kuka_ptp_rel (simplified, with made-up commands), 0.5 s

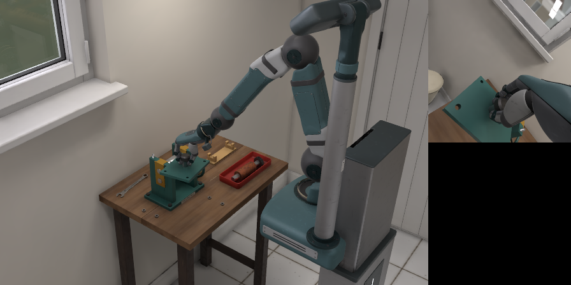R joints -10 9 135 -7 -4, 510 94 245, 10 -2 -99, 97 23 10, 12, tips 15 33 124, 24 61 126, 6 59 126. Torso joints 658. Base. Camera -555 1240 1266, 54 -66 -52, -77 -64 0

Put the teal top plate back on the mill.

PTP_REL {A1 6.20, A2 8.56, A3 -13.02, A4 4.50, A5 -0.08}
GRIP(0.0)
SET_thumb({thumb_x 0.9, thumb_y 0.9, thumb_z -1.0})
